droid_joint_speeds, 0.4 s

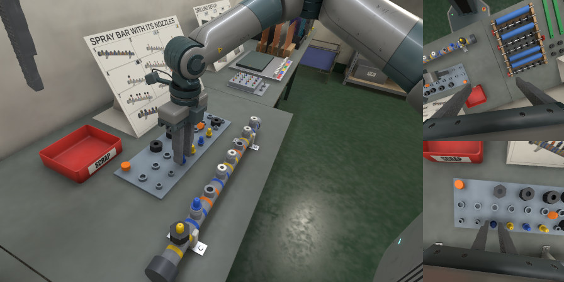R joints 109 26 -119 107 -79 66 68, 571 -109 40, 0 0 -100, 12 -99 0, 27. L joints 125 37 -103 92 -62 98 -126, 594 221 319, 0 0 -100, 0 100 0, 128. Torso joints 563. Base. Camera 243 244 470, 45 -65 -61, -77 -63 10

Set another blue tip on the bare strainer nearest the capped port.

[-0.01, -0.01, 0.00, -0.01, -0.01, 0.00, 0.00, 0.79, 0.00, 0.00, 0.00, 0.00, 0.00, 0.00, 0.00, 0.00, 0.000, 0.000, 0.000, 0.000]
